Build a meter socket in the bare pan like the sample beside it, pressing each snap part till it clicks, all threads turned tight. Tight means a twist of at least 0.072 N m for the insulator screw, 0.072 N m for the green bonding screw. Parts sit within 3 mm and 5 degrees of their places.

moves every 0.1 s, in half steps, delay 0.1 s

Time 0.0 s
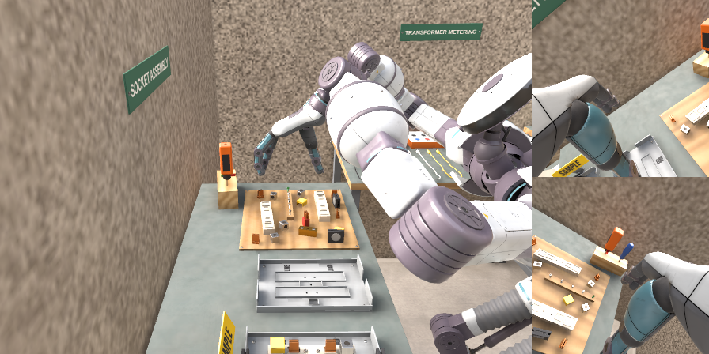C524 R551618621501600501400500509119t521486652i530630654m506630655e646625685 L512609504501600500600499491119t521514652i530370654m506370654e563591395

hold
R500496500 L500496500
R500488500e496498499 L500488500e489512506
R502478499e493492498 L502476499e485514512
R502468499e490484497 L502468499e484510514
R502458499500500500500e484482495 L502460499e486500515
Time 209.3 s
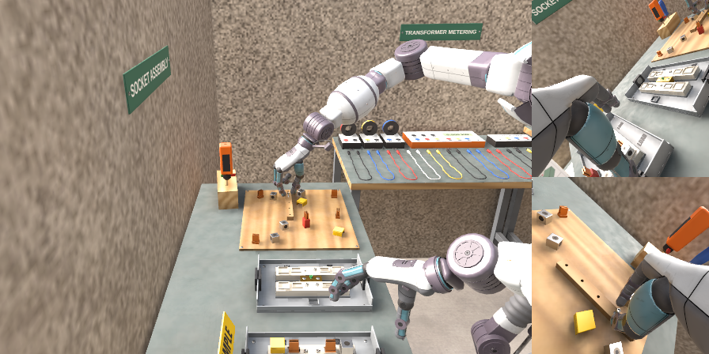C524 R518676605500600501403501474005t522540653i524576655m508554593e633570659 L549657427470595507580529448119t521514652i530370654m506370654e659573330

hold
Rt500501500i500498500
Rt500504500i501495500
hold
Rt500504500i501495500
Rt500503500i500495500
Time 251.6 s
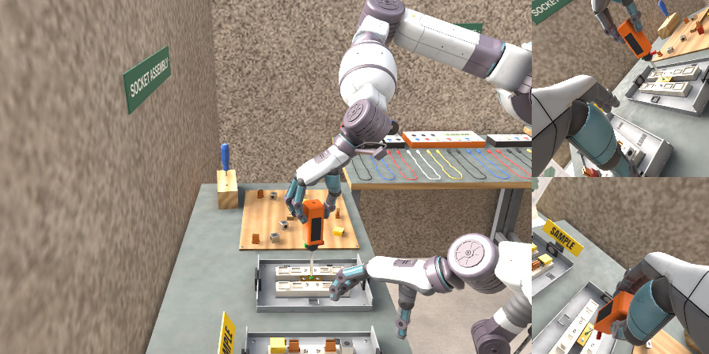C524 R526632485497600502401498487036t517529653i534584654m510588654e581529588 L549657427469595507580529448119t521514652i530370654m506370654e659573330

Rt510526494i498491498m498485496
R498510502
Rt515526494i498494499
Rt517524495m498486496
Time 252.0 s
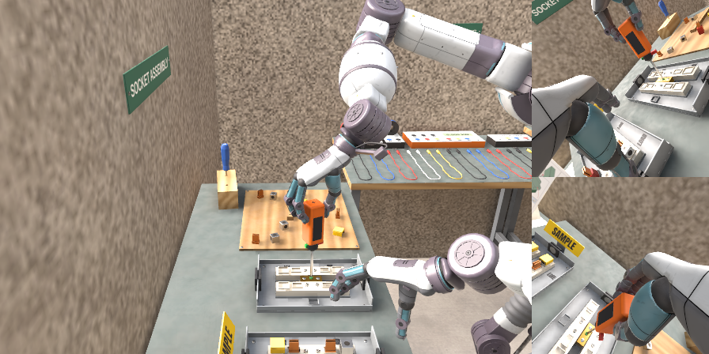C524 R526632485497600502401497485036t513529652i533582654m511588654e581529589 L549657427469595507580529448119t521514652i530370654m506370654e659573330

R498510502500506498500t517523495i499495499m498487496
Rt518522496
Rt518521496i499496499m498487497
Rt519521496
Rt518521496
Rm497487496
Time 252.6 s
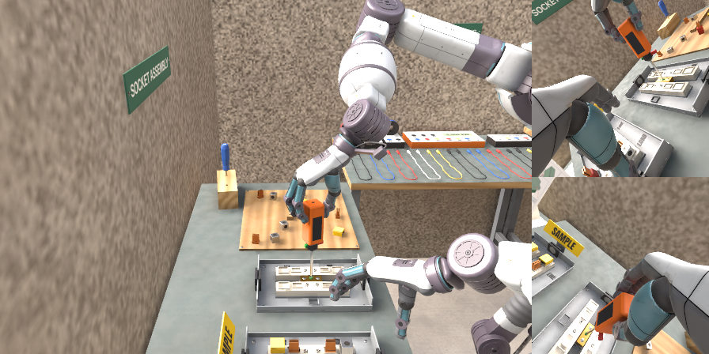C524 R526632485497600502401498486036t514529653i534582654m511589654e581529589 L549657427469595507580529448119t522514652i530370654m506370654e659573330

R500510502500504498500t517520496
R500508502500492500500
R500506502500478500500e507498515
R500504502500470498500t517522495i499495499m498486496
R500502500500468498500t517524494i499492498
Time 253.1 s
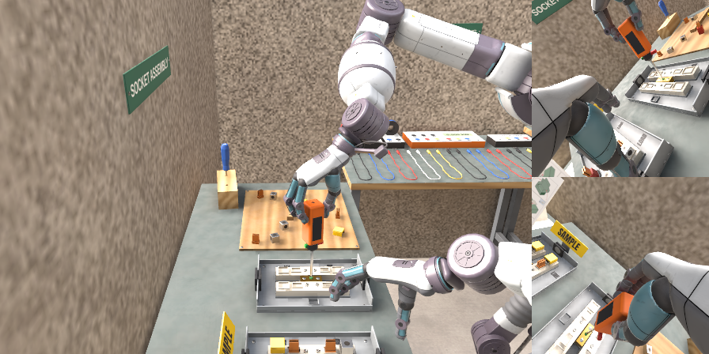C524 R526631485497600502403497474037t518529653i533584654m509588654e583528592 L549657427469595507580529448119t522514652i530370654m506370654e659572330

R500502500500468500500t515526493i498491498m499486496
R500498500500466500500t512526493i498490497m499487496
R500496500500466500500t508526493i499489497e509494519
R500494500500468498500i499488497m500490496
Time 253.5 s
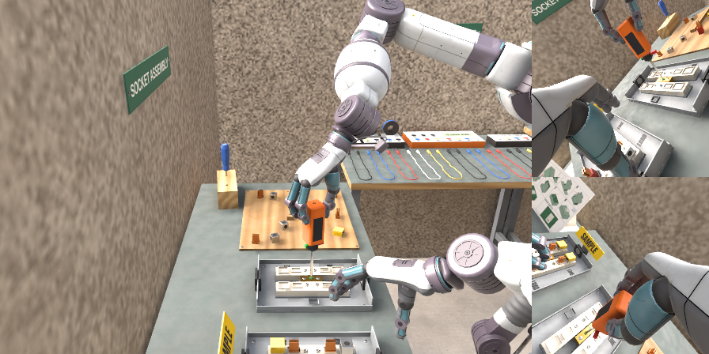C524 R526631485497600501413498451036t527529653i532586654m508584654e585529597 L549657427470595507580529448119t521514652i530370654m506370654e659573330

R500488500500480500500t502525494
R500482500498494500500t499525494m500491497
R502480500498512500500
R502482498500524498500t498524494e500488490
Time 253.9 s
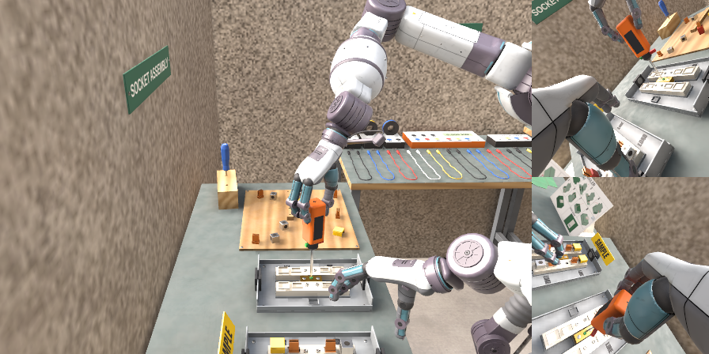C524 R526629485497600501419498441036t529529653i532587654m509584654e586527598 L549657427469595507580529448119t521514652i530370654m506370654e659573330

R503484491500532500500t498523494m500491497e495486474
R507488481502534502500t497522494i500488497m500492497e491484461
R513496469502536502500t497521495e485490448
R516498463502536500500t497520495i500489498e482490436
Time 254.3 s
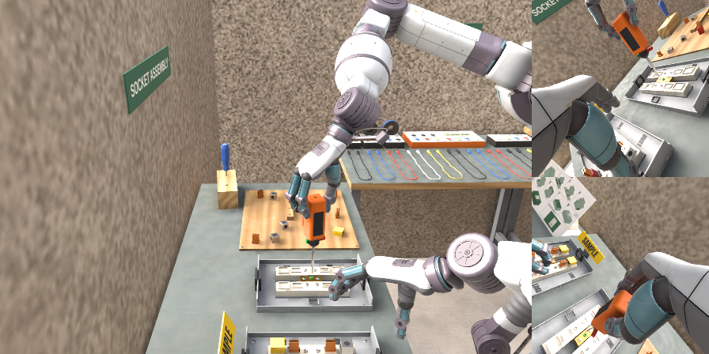C524 R527627483497600502408498460036t527529653i533587654m509585654e584524591 L549657427470595507580529448119t521514652i530370654m506370654e659573330

R514502467500536500500
R510502476500534500500
R506506489500526500500t499519495i499490498
R503506495502514500500m499491497e488522488
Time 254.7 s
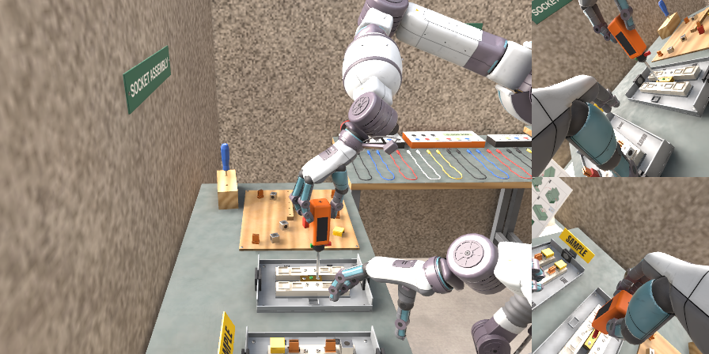C524 R529627477498600502401498483036t525529653i533586655m509586654e581524582 L549657427470595507580529448119t522514652i530370654m506370654e659573330

R500504500502506502500t498518496i499491498
R500504500e491528508
Re497514505
hold
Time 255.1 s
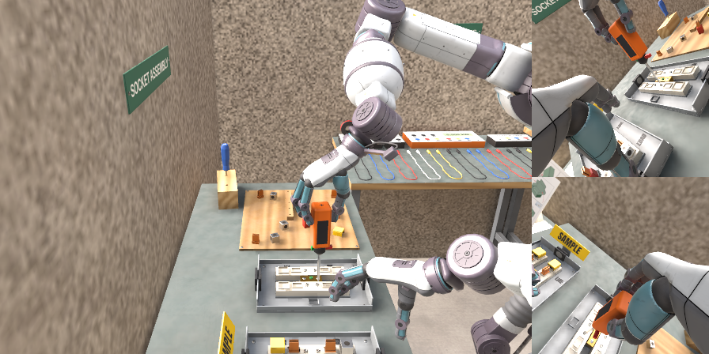C524 R529628477497600503401498488037t523529653i533586655m508586654e580528582 L549657427470595507580529448119t521514652i530370654m506370654e659573330

hold
hold
R500502500
R500506500
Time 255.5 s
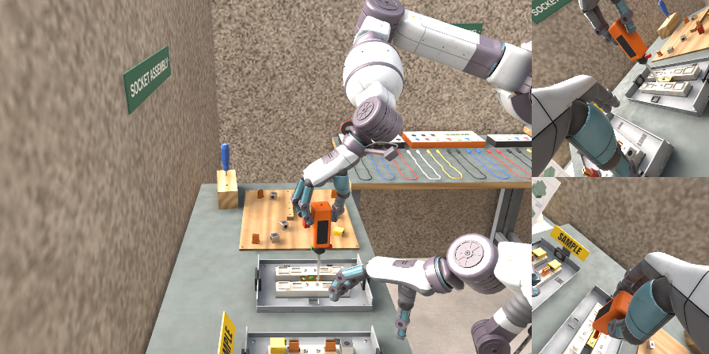C524 R529628477497600503401498488037t523529653i533586655m508586654e579529582 L549657427470595507580529448119t521514652i530370654m506370654e659573330

R500508500t498519495m500491497
R500508500
hold
hold
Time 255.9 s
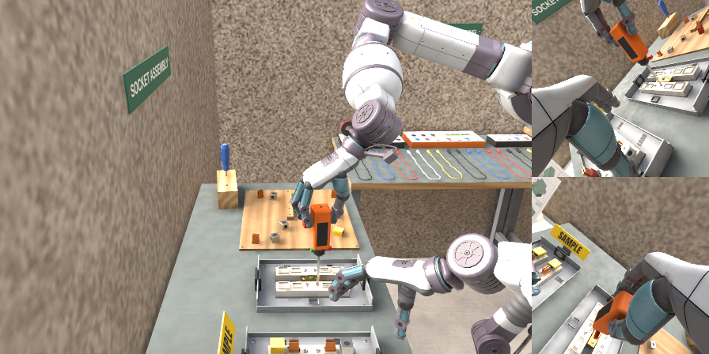C524 R529630477497600503401498488037t521529653i533585655m509586655e579531582 L549657427470595507580529448119t521514652i530370654m506370654e659573330

hold
R500502500t500520495m500490496
R500508500
R500514500
R500520500500500498500t500521495i500491498m499489497
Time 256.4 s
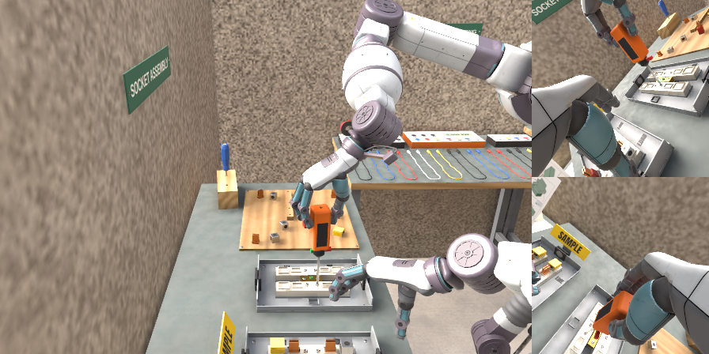C524 R529630476497600503401497488037t521529653i533585655m509586654e579531582 L549657427469595507580529448119t521514652i530370654m506370654e659573330

Rt501523494i499490497m499488496
R500518502t502526493i499489497m499486496
Rt504527493i499488497
R500518502t504529492i499487497
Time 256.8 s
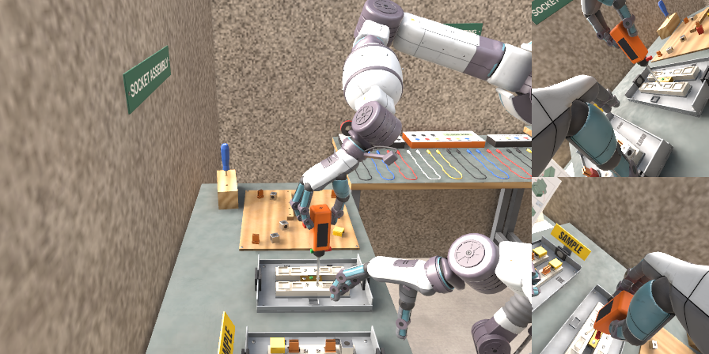C524 R529631476497600503401498488036t520529653i533585654m509586654e579532582 L549657427470595507580529448119t521514652i530370654m506370654e659573330

Rt504530492m499485496
hold
hold
hold
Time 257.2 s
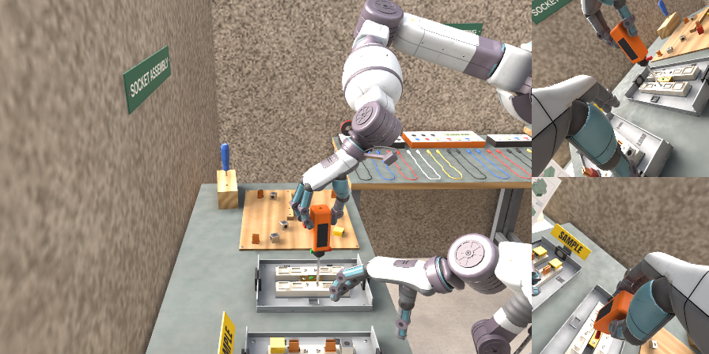C524 R529631476497600503401498488036t520529653i533585654m509586654e579532582 L549657427470595507580529448119t521514652i530370654m506370654e659573330

hold
Rt504528492m499486496
hold
hold
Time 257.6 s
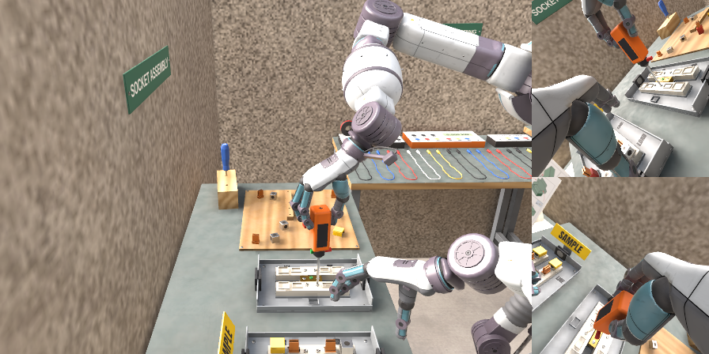C524 R529631476497600503401498488036t520529653i533585654m509586654e579532582 L549657427470595507580529448119t521514652i530370654m506370654e659573330

hold
hold
hold
hold
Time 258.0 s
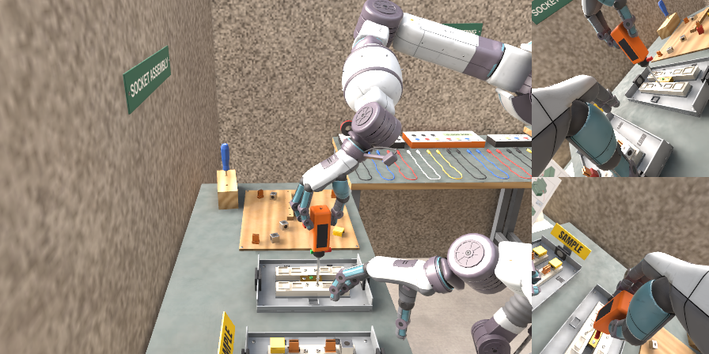C524 R529631476497600503401498488036t521530653i533585654m509586654e578532582 L549657427469595507580529448119t521514652i530370654m506370654e659573330

hold
Rt502527493i499488497
hold
hold
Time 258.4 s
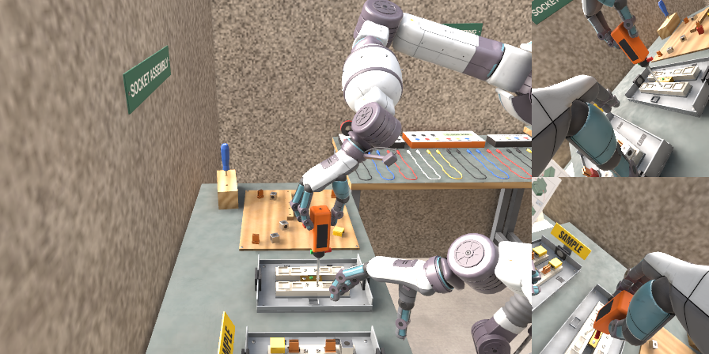C524 R529631476497600503401498488036t521530653i533585654m509586654e578532582 L549657427469595507580529448119t522514652i530370654m506370654e659573330

hold
hold
hold
hold
